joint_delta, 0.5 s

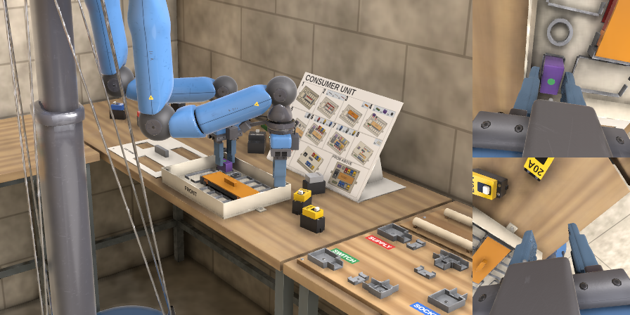R joints 35 -6 119 0 -113 -8, 335 -389 142, 0 0 -100, -44 -90 0, 46. L joints -33 0 95 0 -95 -47, 378 20 43, 0 0 -100, -98 -17 0, 33. Torso joints 775. Base. Camera -533 -1914 850, 41 84 -35, 90 -44 0

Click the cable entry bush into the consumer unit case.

R282453517500529556500 L594442649499410738500 B500500500
